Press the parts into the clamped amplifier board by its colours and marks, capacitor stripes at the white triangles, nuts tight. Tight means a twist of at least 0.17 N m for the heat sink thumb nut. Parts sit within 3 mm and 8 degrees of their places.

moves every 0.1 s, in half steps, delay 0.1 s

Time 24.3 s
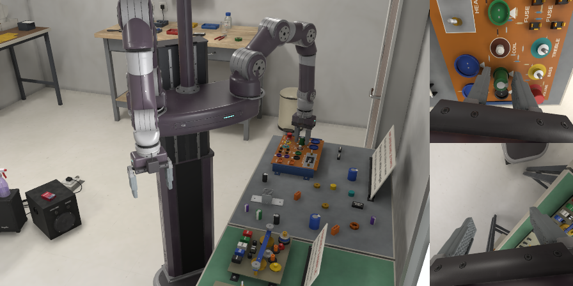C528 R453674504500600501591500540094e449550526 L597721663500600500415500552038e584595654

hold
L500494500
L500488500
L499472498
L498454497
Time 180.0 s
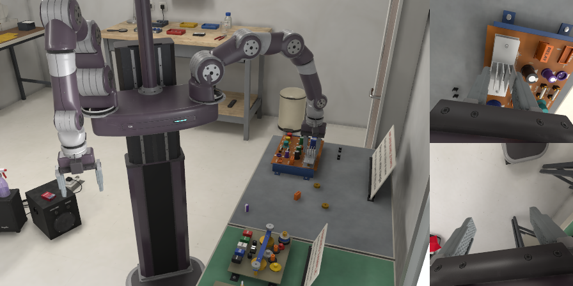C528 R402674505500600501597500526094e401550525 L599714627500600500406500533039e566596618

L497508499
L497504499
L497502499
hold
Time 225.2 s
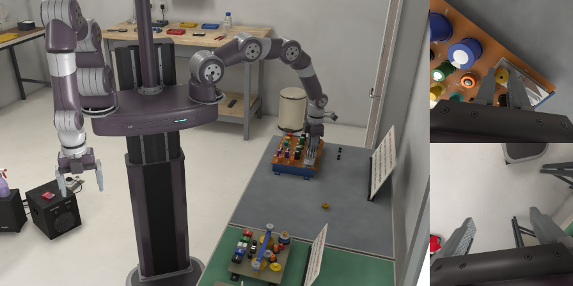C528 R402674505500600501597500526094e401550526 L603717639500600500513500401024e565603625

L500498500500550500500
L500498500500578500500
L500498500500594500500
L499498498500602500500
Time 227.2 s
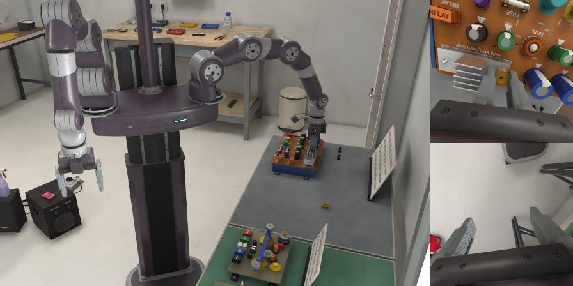C528 R402674505500600501597500526094e401550526 L604718639500600500546500589024e565603625

L496498500500604500500
L496498500500604500500
L496498500501604502500
L497498502501606502500
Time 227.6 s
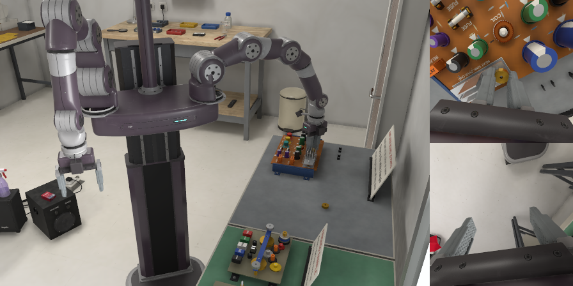C528 R402674505500600501597500526094e401550526 L604718639500600500596500529024e565603624

L498498501500606500500
Re501500502 L498498501500604500500e507496503
L498498501500604500500
L498498501500598500500
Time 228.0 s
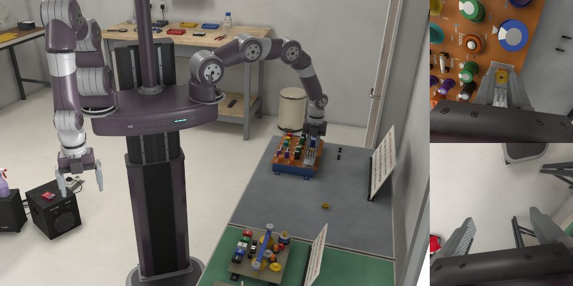C528 R402674505500600501597500526094e401550526 L603718639500600500587500452024e565603625

L498496501500588500500
L498496501500564500500
L498496501500530500500
hold
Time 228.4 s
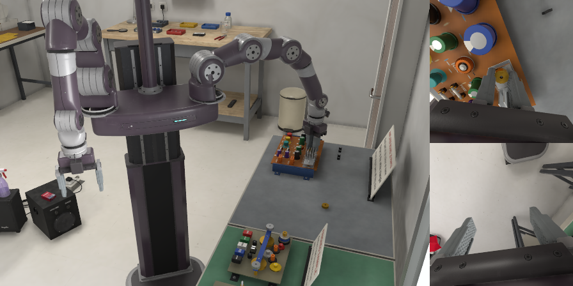C528 R402674505500600501597500526094e401550526 L603718639500600500556500417024e565603625

hold
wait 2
L498496501500500500510
L498496501500500500508
hold
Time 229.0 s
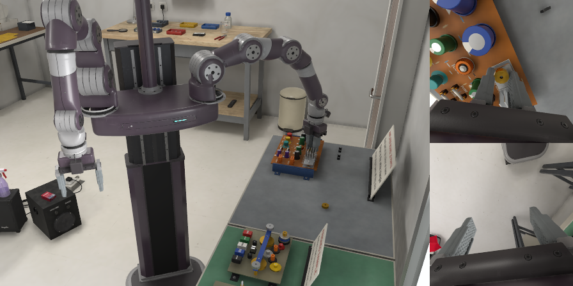C528 R402674505500600501597500526094e401550526 L604717639500600500556500417032e565602625

hold
L497498499500480500500
L499496503500444500500
L499494503502414499500
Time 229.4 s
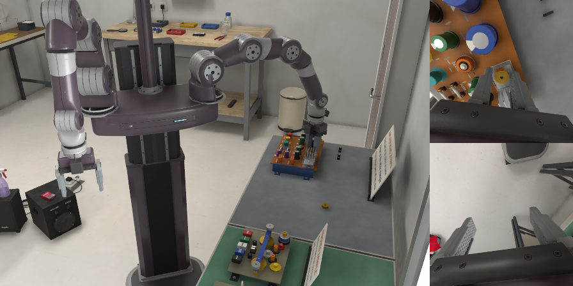C528 R402674505500600501597500526094e401550526 L604717639500600500571500430032e565602625

L498496501502394499500
L497498499500386500500
L497498499500384500500
L498498501500382500500
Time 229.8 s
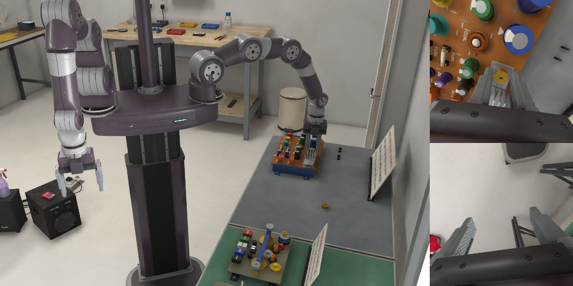C528 R402674505500600501597500526094e401550526 L603717639500600501600500506032e565602625

L500498500500382500500
L499498498500384500500
L497498499500384500500
L497498499500382500500
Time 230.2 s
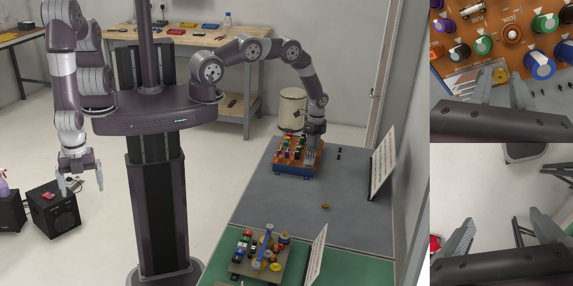C528 R402674505500600501597500526094e401550526 L604717639500600500558500582032e565603625

L497498499500382500500
L498498501500384500500
L498498501502384499500
L497498499502384499500
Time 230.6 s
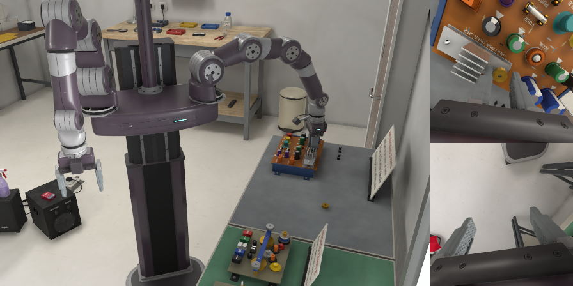C528 R402674505500600501597500526094e401550526 L604717639500600500472500596032e565603625

L499498498499384498500
L499498498499382498500
L498498501500382500500
L498496501500384500500
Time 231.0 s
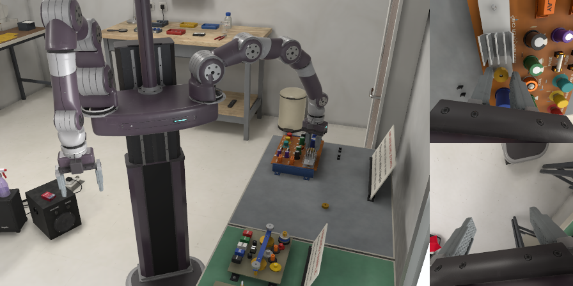C528 R402674505500600501597500526094e401550526 L604717639500600500408500538032e565603625

L497498499500384500500
L499498498500382500500
L499498498502382499500
L498498501502384499500
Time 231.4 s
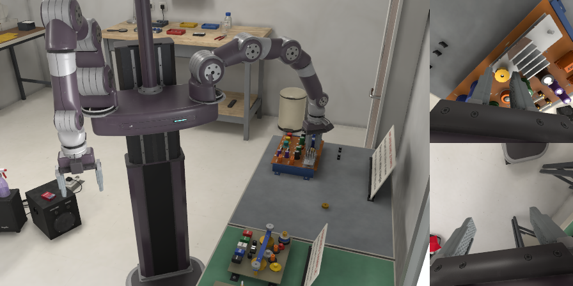C528 R402674505500600501597500526094e401550526 L604717639500600500412500452032e565603625

L498498501499384498500
L497498499499384498500
L497496499500384500500
L499498498500402500500
